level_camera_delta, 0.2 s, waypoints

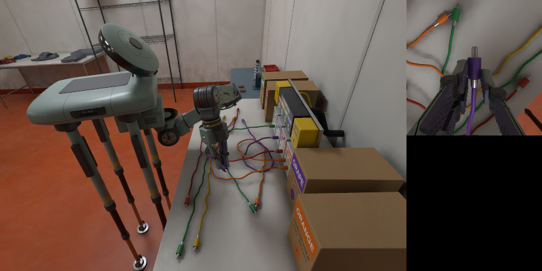R 24 511 569, 14 97 -22, -84 0 -54, 16. Base. Camera 682, -4 56 83, 100 8 0

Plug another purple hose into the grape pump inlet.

R518460526502480501484
